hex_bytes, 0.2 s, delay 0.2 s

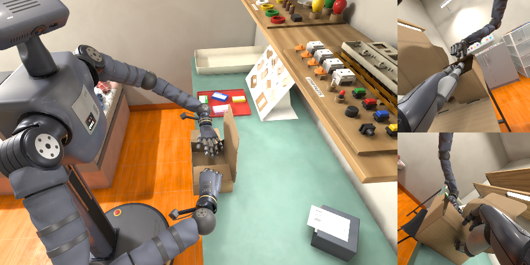R 16 740 537, 26 75 60, -7 -61 79, 22, tips 15 21 124, 15 74 125, 6 44 75, -10 40 66, -22 39 60. L -8 813 733, -6 81 -59, -23 56 80, 28, tips 56 -104 74, 27 -144 97, 4 -150 106, -17 -145 97, -43 -125 79. Base. Camera 1664, -3 68 74, 100 4 0

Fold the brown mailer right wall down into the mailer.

8097F184199F7F1772C508008008008008008008008008008008008008008008007ED7D47BE8097CC80EB0280080080080080080080080080080080080080F804808800800803
